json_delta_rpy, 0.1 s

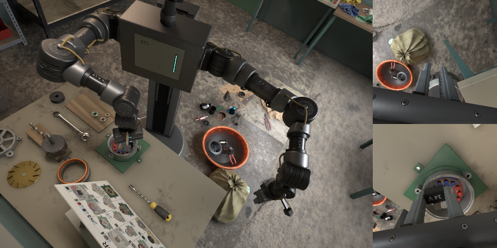R 450 1 115, 0 0 -100, 58 -82 0, 33. L 478 620 75, 1 -1 -100, 51 -86 1, 17. Base. Camera 858 215 973, -58 -1 -81, -27 95 18

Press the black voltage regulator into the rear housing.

{"right": {"position": {"x": -4.3, "y": -1.9, "z": -3.4}, "rotation": {"roll": 0.0, "pitch": 0.0, "yaw": 9.1}, "grip": 0.21}}
